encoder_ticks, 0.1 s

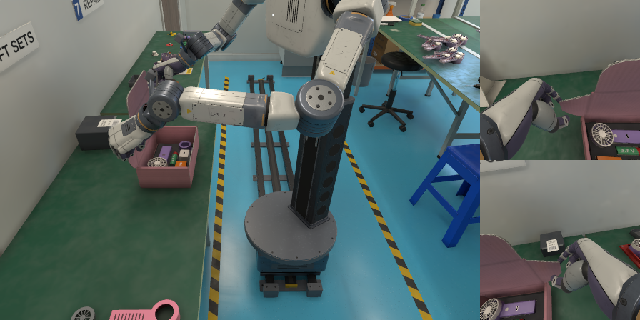R joints 5 44 -34 130 -8 -77 119, 497 -220 181, 54 39 -74, 58 -81 0, 17, tips 15 25 124, 15 70 126, 7 44 74, -10 40 66, -22 39 60. L joints 55 29 -59 77 61 -49 34, 670 75 181, -9 -43 -90, -98 20 0, 17, tips 15 -24 124, 15 -70 126, 6 -44 74, -10 -40 66, -22 -39 59. Torso joints 810. Camera 780 826 671, -41 -69 -60, -86 51 0
2107,2545,1664,3521,1959,1172,3406,17,15,25,124,15,70,126,7,44,74,-10,40,66,-22,39,60,2671,2382,1374,2920,2746,1489,2439,17,15,-24,124,15,-70,126,6,-44,74,-10,-40,66,-22,-39,59,810

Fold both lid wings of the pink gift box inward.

2108,2543,1663,3521,1957,1168,3407,16,15,27,124,15,67,126,7,44,74,-10,40,66,-22,39,60,2671,2381,1374,2919,2745,1489,2440,16,15,-27,124,15,-67,126,6,-44,73,-10,-40,66,-21,-40,58,810
